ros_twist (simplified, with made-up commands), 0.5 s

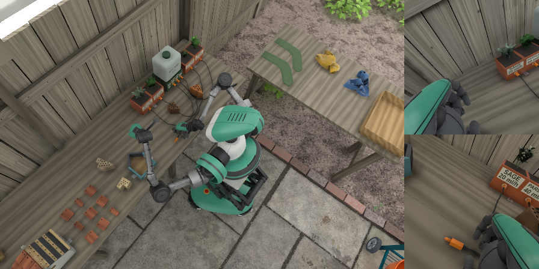R 422 88 23, -3 23 -97, 99 11 -1, 17, tips 17 24 106, 17 70 108, 6 43 75, -10 40 66, -22 39 59. L 511 302 305, -1 -23 -97, -100 0 1, 17, tips 17 -25 106, 17 -70 108, 6 -43 74, -10 -40 66, -22 -39 60. Base. Camera -59 664 1678, 20 -38 -91, -79 -61 8

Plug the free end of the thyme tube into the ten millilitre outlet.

right_twist: {linear: {x: 0.000, y: 0.026, z: -0.021}, angular: {x: 0.01, y: 0.01, z: 0.01}}
right_gripper: {position: 0.018}
right_thumb: {thumb_x: 0.000, thumb_y: 0.000, thumb_z: 0.000}
right_index: {index_x: 0.000, index_y: 0.000, index_z: 0.000}
right_middle: {middle_x: 0.000, middle_y: 0.000, middle_z: 0.000}
right_ring: {ring_x: 0.000, ring_y: 0.000, ring_z: 0.000}
right_little: {little_x: 0.000, little_y: 0.000, little_z: 0.000}
left_twist: {linear: {x: 0.000, y: 0.000, z: 0.000}, angular: {x: 0.00, y: 0.00, z: 0.00}}
left_gripper: {position: 0.017}
left_thumb: {thumb_x: 0.000, thumb_y: 0.000, thumb_z: 0.000}
left_index: {index_x: 0.000, index_y: 0.000, index_z: 0.000}
left_middle: {middle_x: 0.000, middle_y: 0.000, middle_z: 0.000}
left_ring: {ring_x: 0.000, ring_y: 0.000, ring_z: 0.000}
left_little: {little_x: 0.000, little_y: 0.000, little_z: 0.000}
cmd_vel: {linear: {x: 0.000, y: 0.000}, angular: {z: 0.000}}
